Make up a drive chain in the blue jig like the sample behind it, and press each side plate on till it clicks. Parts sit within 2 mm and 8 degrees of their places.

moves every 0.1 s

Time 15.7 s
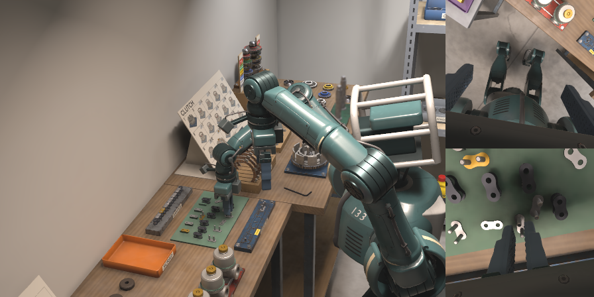C529 R491780646500600500534499594013e553694675 L516680537501600500495500600110e565650486

R500509500
R500507500
hold
hold
R500500500500500500487
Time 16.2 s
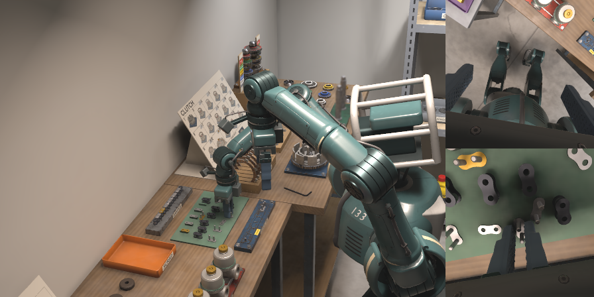C529 R491783646500600501534499594012e552695674 L516680537501600500495500600110e565650486

hold
hold
hold
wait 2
R500494500
R501488500500501500500
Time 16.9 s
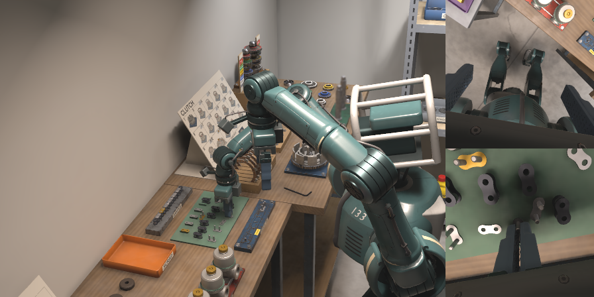C529 R491782646501600501534499594004e552695674 L516680537501600500495500600110e565650486

R503485500500507500500
R506487500500514500500
R510492500500525500500
R514497500500535500500
R518500500500542500500
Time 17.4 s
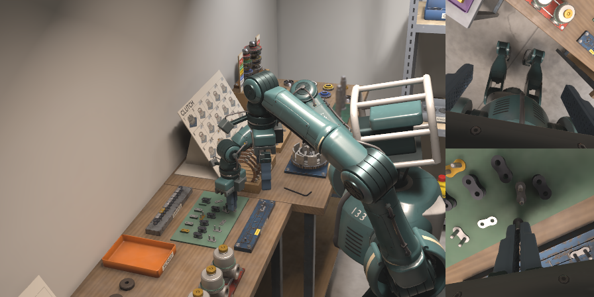C529 R495776646500600500565499576004e557692676 L516680537501600500495500600110e565650486

R520500500500547500500e518500507
R520500500500549500500
R520500500500550500500
R519500500500546500500
R517500500500540499500
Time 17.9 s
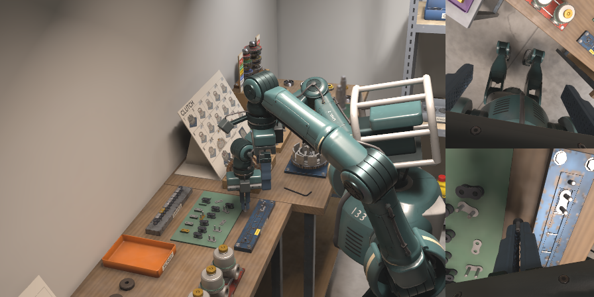C529 R506776646500600500600500498004e566692679 L516680537501600500495500600110e565651486

R512500501500529499500
R508500500500519500500
R504500500501510500500
hold
hold
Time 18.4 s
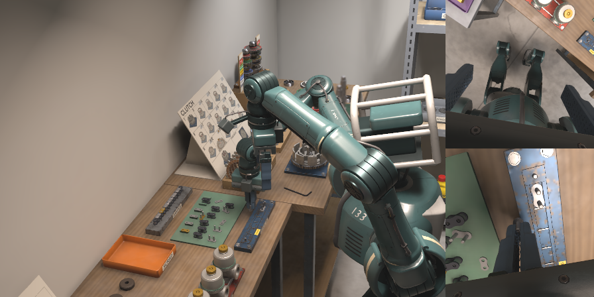C529 R510776647501600501594500466004e569691680 L516680537501600500495500600110e565651486

R503500499
R507500497
R511500495
R514500494
R513502495
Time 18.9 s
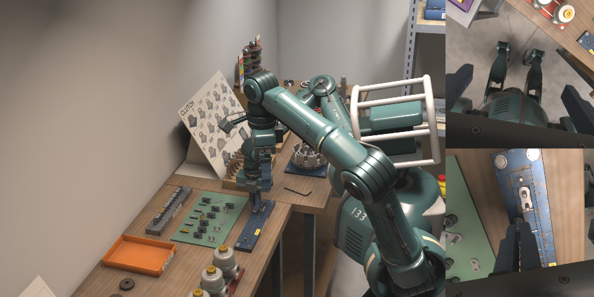C529 R514776645501600501594500466004e572691680 L516680537501600500495500600110e565651486

R509504497499500500500
R505505498
R502505499
R500505500
R500505500
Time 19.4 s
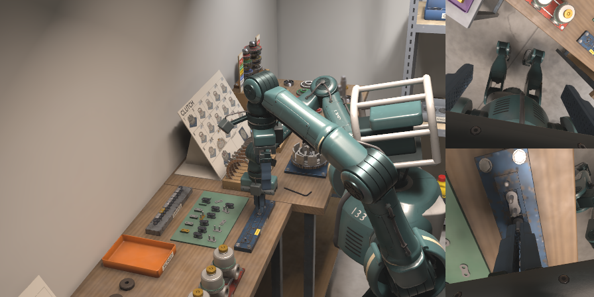C529 R517779644501600500594500466004e573692681 L516680537501600500495500600110e565651486

R500504500
R500502500
hold
hold
R500501500500500500510
R500501500500500500509
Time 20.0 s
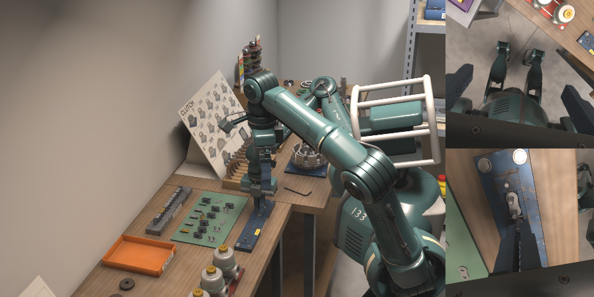C529 R517780644501600500594500466004e573693681 L516680537501600500495500600110e565651486

R500500500
hold
R500496500
R500490500
R497486499500497500500
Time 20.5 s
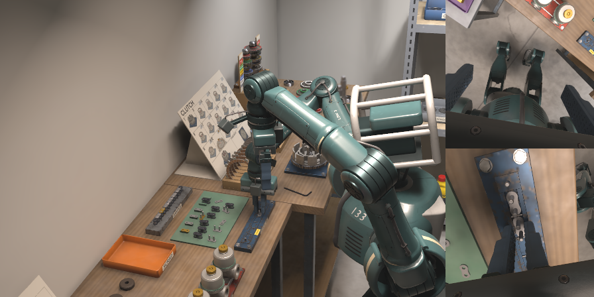C529 R517778644500600500594500466013e574692681 L516680537501600500495500600110e565651486

R492485497501490500503
R484488493500480500500
R476495490500470500500
R469500487500461500500
R464501484500454500500
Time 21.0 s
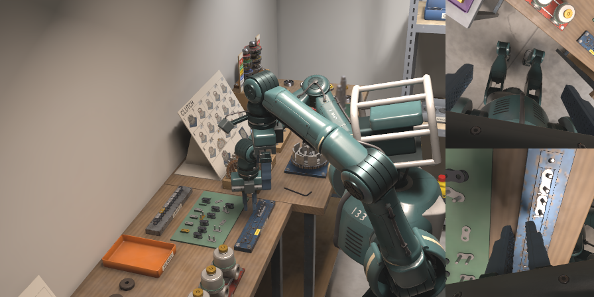C529 R507774639500600501600499510016e564689677 L516680537501600500495500600110e565651486

R461502483500450500500
R460504482499449500500
R463506484499452500500
R466507486499456501500
R473506488500465501500
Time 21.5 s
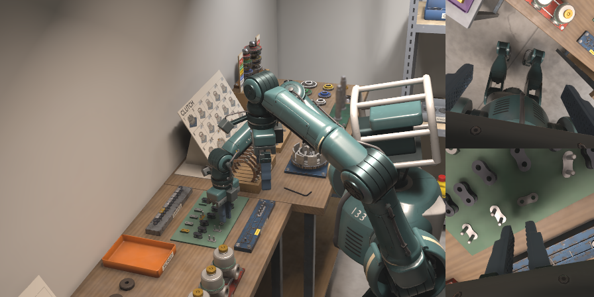C529 R489776631501600500561499579016e544690667 L516680537501600500495500600110e565651486

R481505492500476501500
R489503496500486501500
R496501499500494500500
hold
hold
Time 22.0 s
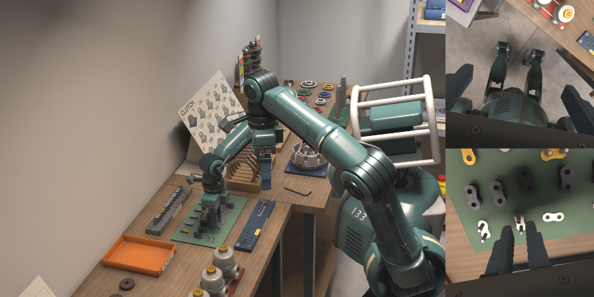C529 R482777627500600501532499595016e539691663 L516680537501600500495500600110e565651486

hold
R500503500
R500506500
R500508500
R500510500
R500509500
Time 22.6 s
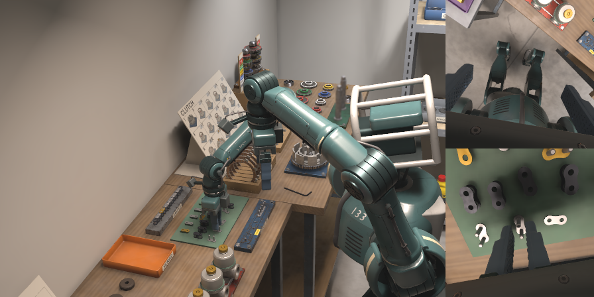C529 R482780627500600501533499595016e538692663 L516680537501600500495500600110e565651486

R500507500
hold
hold
R500500500500500500484
hold
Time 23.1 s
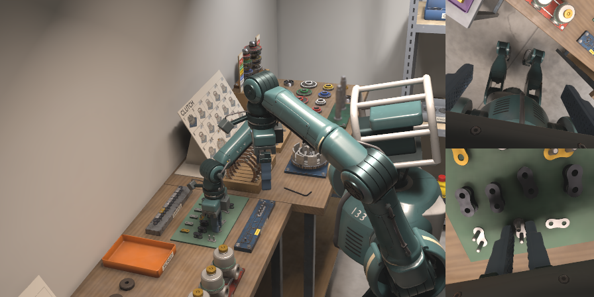C529 R482782627500600501533499595016e537693663 L516680537501600500495500600110e565651486

hold
hold
hold
hold
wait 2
R500494500
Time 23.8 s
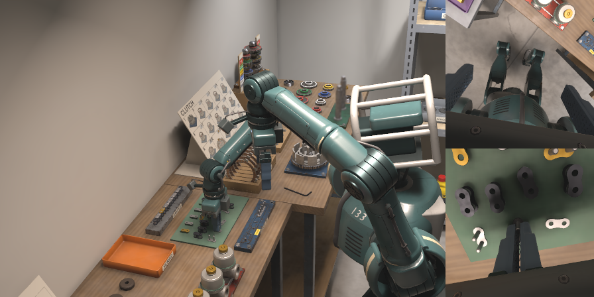C529 R482782627500600501533499595004e537693663 L516680537501600500495500600110e565651486

R501488501500501500500
R504486502500507500500
R508487503500514500500
R514492506500525500500
R520497508500535500500
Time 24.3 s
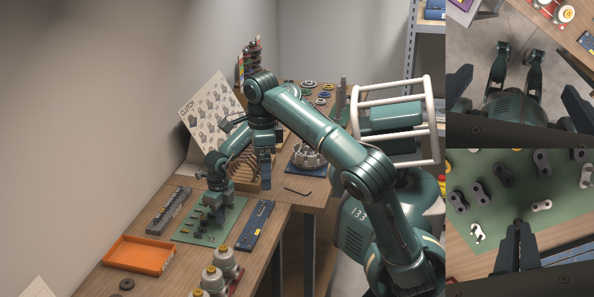C529 R486776629500600501558499581004e542690665 L516680537501600500495500600110e565651486

R525500511500543500500
R527500512500548500500e524495513
R528500512500550500500
R528500512500550499500
R526500511500546499500
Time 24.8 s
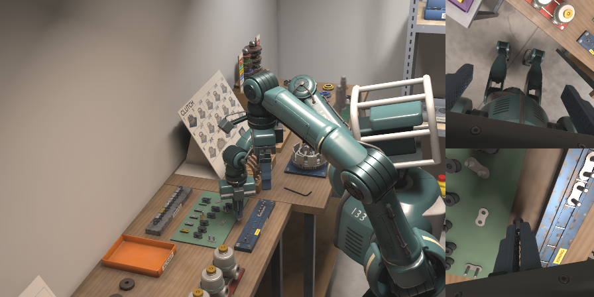C529 R499776636500600500599500514004e555687672 L516680537501600500495500600110e565651486

R523500509500540500500
R516500507501529500500
R510500505501519499500
R505500503500510499500
hold
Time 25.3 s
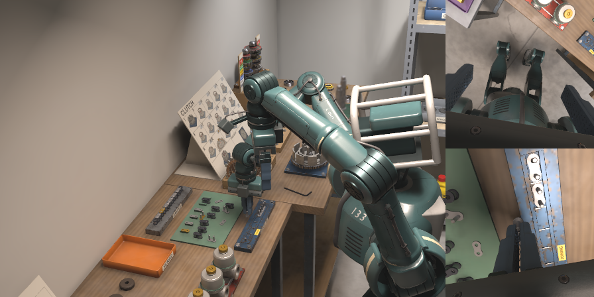C529 R507776639501600500594499466004e562685674 L516680537501600500495500600110e565651486

hold
hold
R503500498
R508500497
R512500496
R513500495
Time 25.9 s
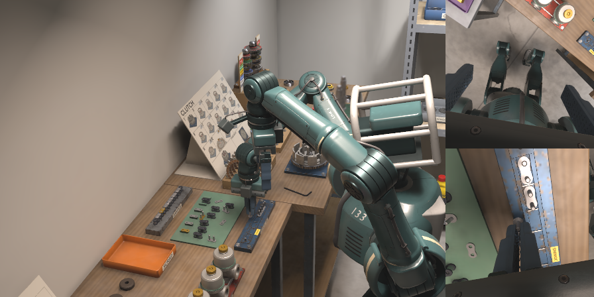C529 R509776639501600501594499466004e564685675 L516680537501600500495500600110e565651486

R512502495
R509503496
R505505498
R502505499
R501505500
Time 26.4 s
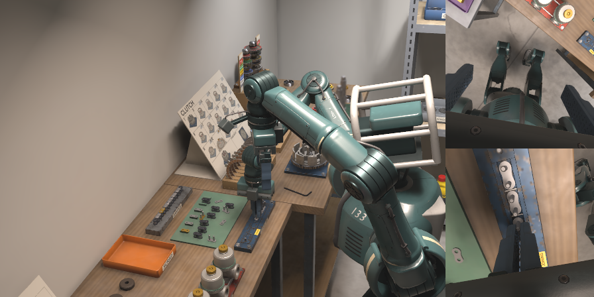C529 R514778637501600501594499466004e565685676 L516680537501600500495500600110e565651486

R500505500
R500504500
R499504500
hold
hold
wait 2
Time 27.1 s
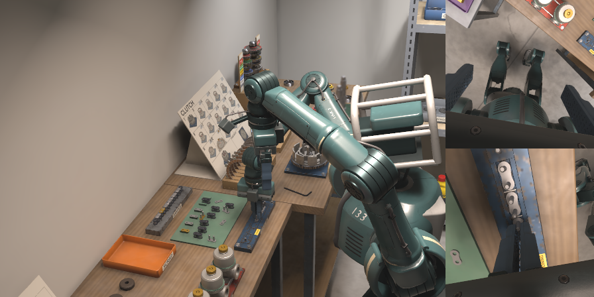C529 R514779637501600501594499466004e565686676 L516680537501600500495500600110e565651486

R498504501
hold
hold
hold
hold
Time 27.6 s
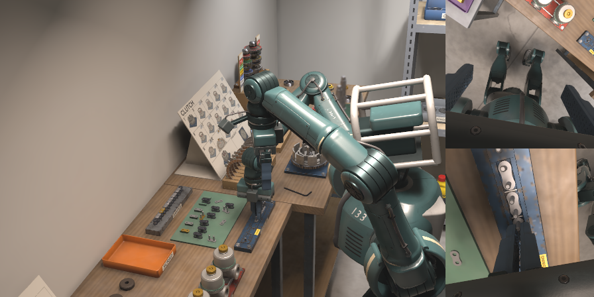C529 R514780637501600500594499466004e564686675 L516680537501600500495500600110e565651486

R500502501
R501502501
R502502501
hold
hold
R500500500500500500500
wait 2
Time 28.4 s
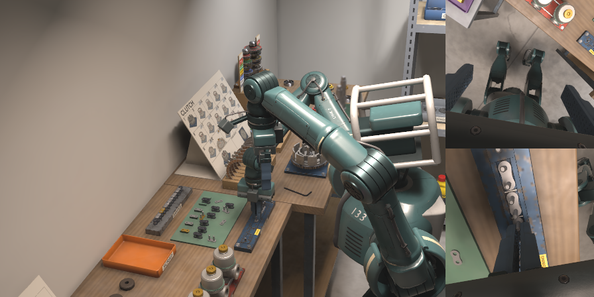C529 R514780637500600500594500466004e565686676 L516680537501600500495500600110e565651486

hold
R500500500500500500510
R500500500500500500509
hold
hold
R500498500
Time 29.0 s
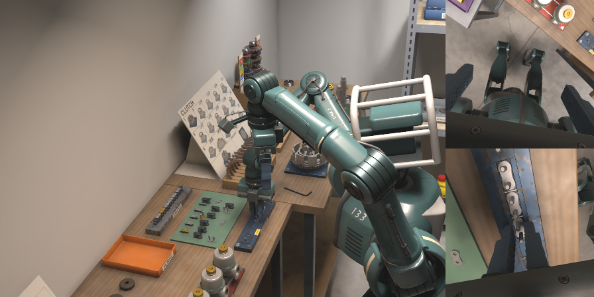C529 R514780637500600500594500466013e565686676 L516680537501600500495500600110e565651486

R501493501
R499488503500496500500
R491486507500487500503
R481489513501475500500
R469495521500462500500
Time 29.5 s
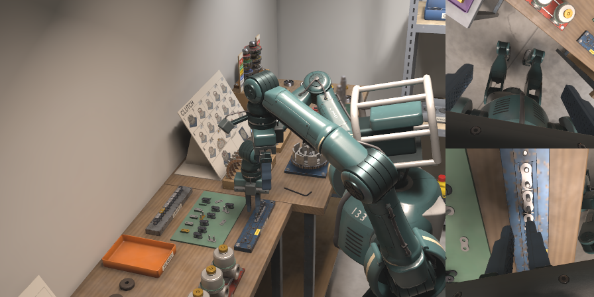C529 R510774640500600501599500485016e566686677 L516680537501600500495500600110e565651486

R462501526500452499500
R460504528500449500500
R463504525500452501500
R472502519500463501500
R482501513501475500500
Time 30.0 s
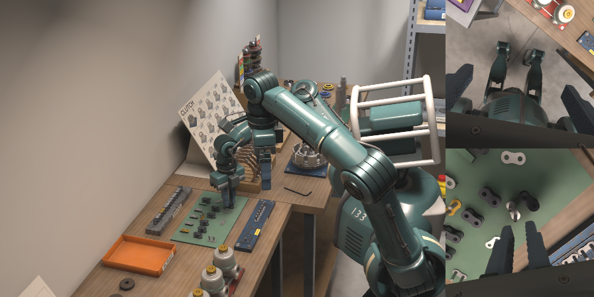C529 R492775651500600500581500559016e556693676 L516680537501600500495500600110e565651486

R492501506501488500500
hold
hold
R500502500
R500505500500499500500
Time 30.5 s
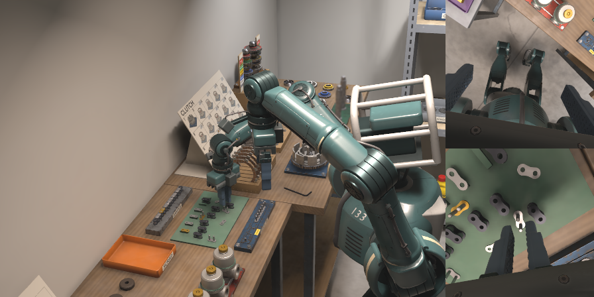C529 R489776654500600501570499571016e555693675 L516680537501600500495500600110e565651486

R500509500
R500510499
R500508499
R501506500
R501504500
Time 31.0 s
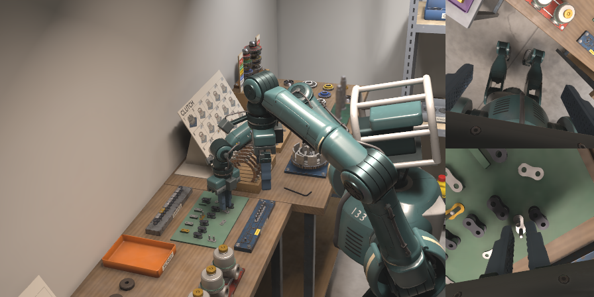C529 R489780653500600501569499572016e553694675 L516680537501600500495500600110e565651486

hold
hold
R499499500500500500484
hold
R500500500
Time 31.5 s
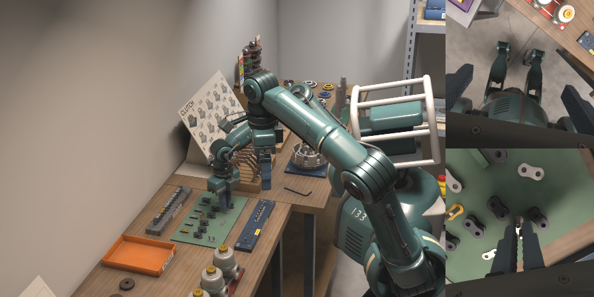C529 R489780653500600501570499572005e553694675 L516680537501600500495500600110e565651486

hold
hold
hold
R500495500
R501488499500501500500
R505485493500510500500
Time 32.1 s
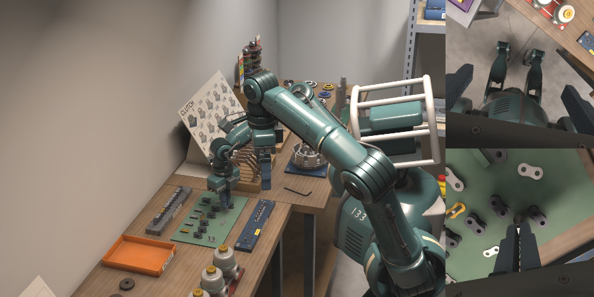C529 R489778653500600501570499572004e554694675 L516680537501600500495500600110e565651486

R510487486500521500500
R516492476500535500500
R521497468500546500500
R523499465500552500500
R523500466500551500500
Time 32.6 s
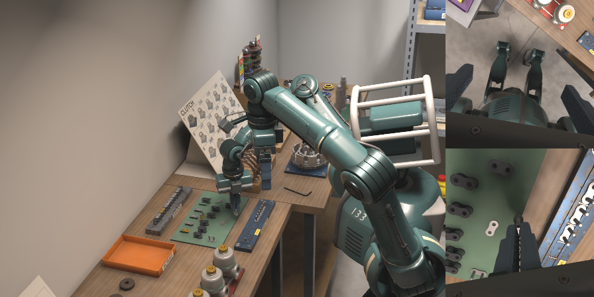C529 R498774640500600501599500511004e557685672 L516680537501600500495500600110e565651486

R518500473499541500500
R513500482499529500500
R506500491500515500500
R502500497500505500500
hold
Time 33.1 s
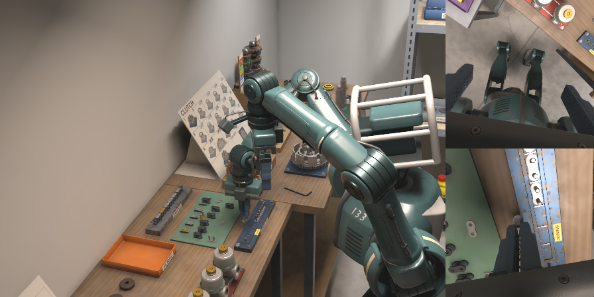C529 R505774632500600501594500466004e556680668 L516680537501600500495500600110e565651486

hold
R503500499
R507500497
R511500496
R514500495
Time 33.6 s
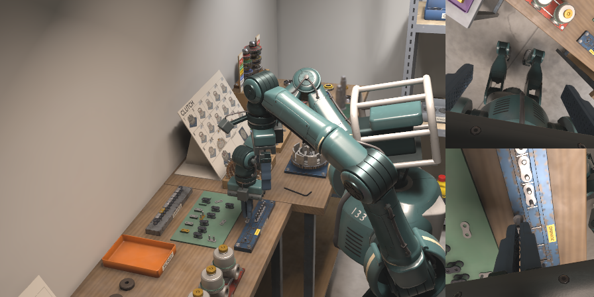C529 R507774631500600501594500466004e558679668 L516680537501600500495500600110e565651486

R512502495
R509503496
R505505498
R502505499
R500505500
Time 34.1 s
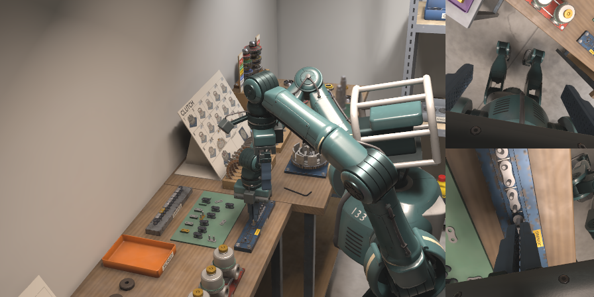C529 R512776629500600501594500466004e559679669 L516680537501600500495500600110e565651486

R500505500
hold
R500502500
hold
hold
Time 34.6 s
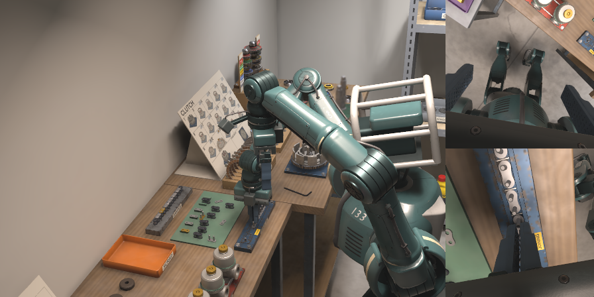C529 R512778629500600501594500466004e558679669 L516680537501600500495500600110e565651486

R500500500500501500510
R500500500500501500509
R500500500500500500500
hold
hold
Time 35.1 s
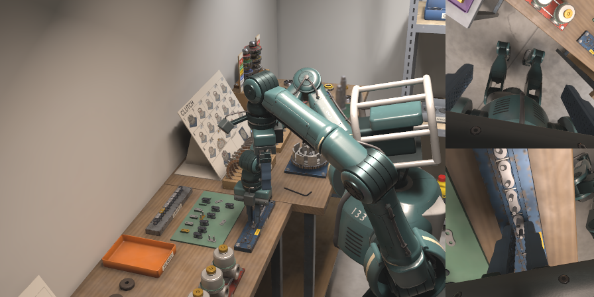C529 R512778629500600501594500466013e558679668 L516680537501600500495500600110e565651486

R500496500
R498492501
R491490504500500500503
R482491508
R469496514500501500500
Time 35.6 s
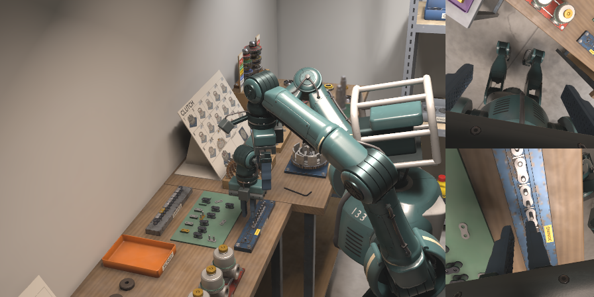C529 R506774631500600501594500465016e558679669 L516680537501600500495500600110e565651486

R457499519500502500500
R448502523500502500500
R445503524500502500500
R447503523500502500500
R452503521500502501500
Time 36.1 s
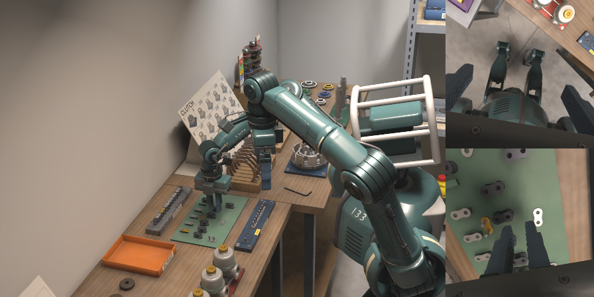C529 R478774642501600500592499462016e543686663 L516680537501600500495500600110e565651486

R464503516
R476502511501501501500
R488501506
R496500502
R499500500
hold
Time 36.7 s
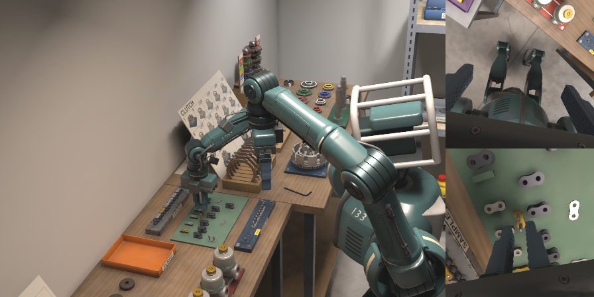C529 R469775646500600501592500460016e536690659 L516680537501600500495500600110e565651486

hold
R500502500
R500505500
R500509500
R501510500
R501509500
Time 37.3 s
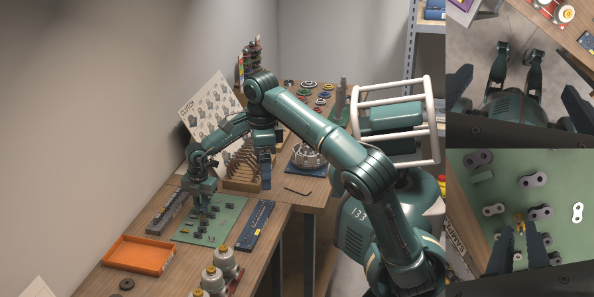C529 R469778646500600501592500461016e535691659 L516680537501600500495500600110e565651486

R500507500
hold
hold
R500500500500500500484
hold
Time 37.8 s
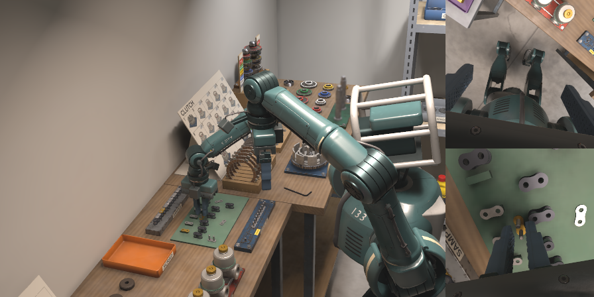C529 R469780646500600501592500461016e535692659 L516680537501600500495500600110e565651486

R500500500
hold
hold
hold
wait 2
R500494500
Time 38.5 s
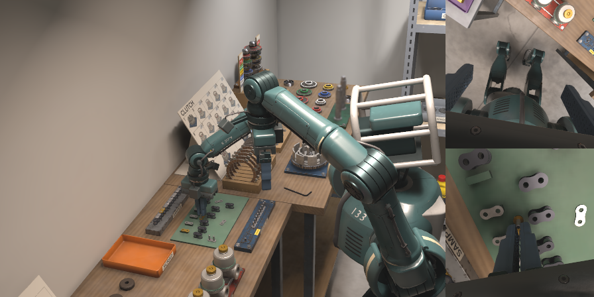C529 R469780646500600501592500461004e535692659 L516680537501600500495500600110e565651486

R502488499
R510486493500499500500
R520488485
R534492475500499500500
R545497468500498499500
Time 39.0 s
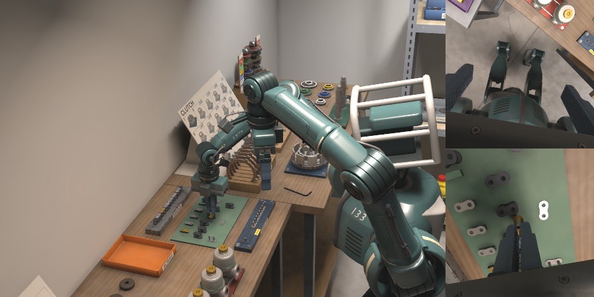C529 R480774638500600501593501462004e541686661 L516680537501600500495500600110e565651486

R551499464499497499500
R550500465e522494512
R540500472500498499500e516500512
R527500481
R513500490
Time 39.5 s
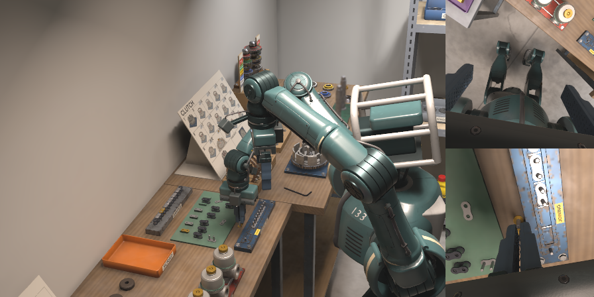C529 R501774625500600501594500466004e550681665 L516680538501600500495500600110e565651486

R504500497
hold
R500500500
hold
R503500498
R507500497
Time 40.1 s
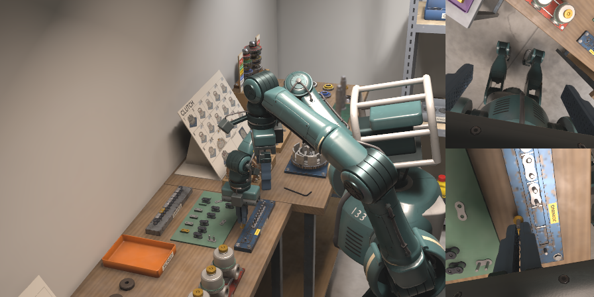C529 R503774624501600501594500466004e551681665 L516680537501600500495500600110e565651486

R511500496
R514501495
R512502495
R509503496
R505505498
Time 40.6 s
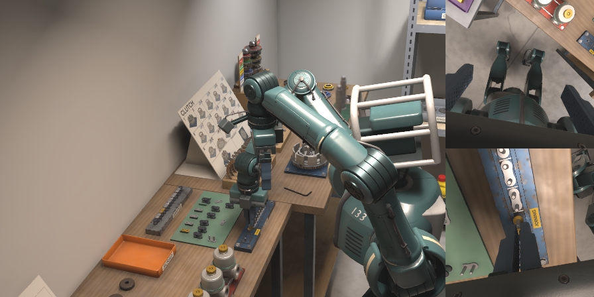C529 R509775622501600501594500466004e553679666 L516680537501600500495500600110e565651486

R502506500
R500506500
R500505500
R500503500
R500502500
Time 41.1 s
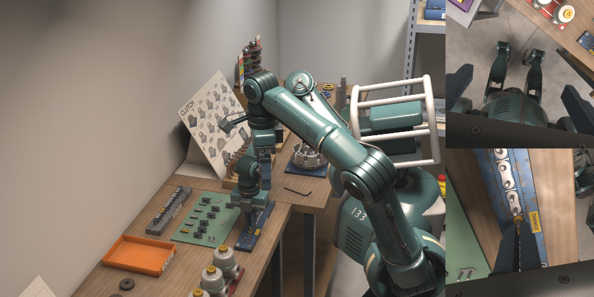C529 R509778622501600501594500466004e551680665 L516680537501600500495500600110e565651486

hold
hold
R500500500500500501510
R500500500500500501509
hold
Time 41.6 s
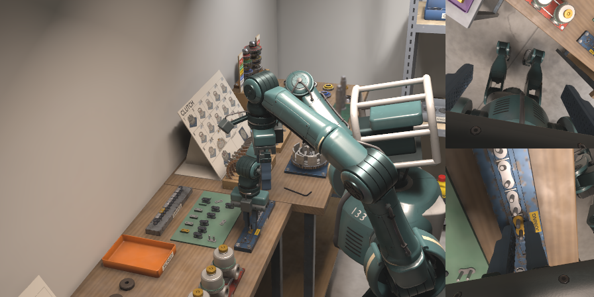C529 R509778622500600501594501466013e552680666 L516680537501600500495500600110e565651486

hold
hold
R500496500
R499491500500499500500
R496489499500494500503
R490490498500487500500
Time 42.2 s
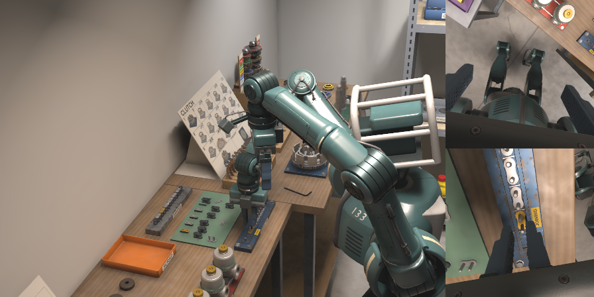C529 R508775622500600501595501469016e553680666 L516680537501600500495500600110e565651486

R482494497500476499500
R476499495500467499500
R470501494500459500500
R467501494500454500500
R465503494500451500500
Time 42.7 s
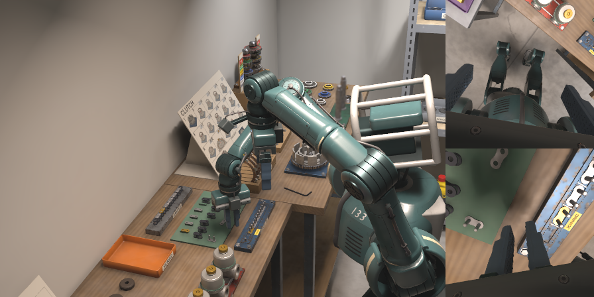C529 R493774618501600501591499541016e544684662 L516680537501600500495500600110e565651486

R466506494499452500500
R469507494499456501500
R473507495500461501500
R480505496500471501500
R487504497500481500500
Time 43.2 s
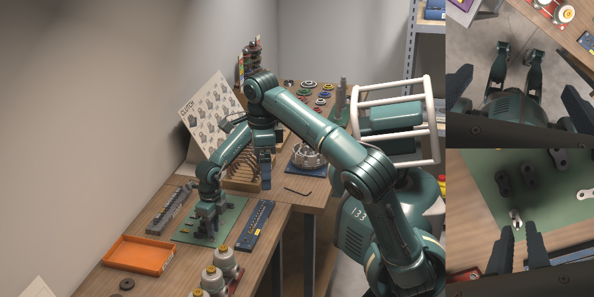C529 R479777615500600500544500590016e533691657 L516680537501600500495500600110e565651486

R493502499500491500500
hold
hold
hold
R500503500
R500505500
